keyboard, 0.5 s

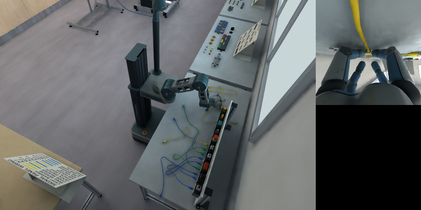R 548 1352 1036, 65 59 48, -9 -57 82, 33, tips 0 -26 157, 26 0 158, 0 26 157, -26 0 158. Base. Camera 1385, -1 81 59, 100 1 0

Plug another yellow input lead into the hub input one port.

> a1 f8 s1 x15 thumb 0 7 0 index -7 0 0 middle 0 -7 0 ring 9 0 0
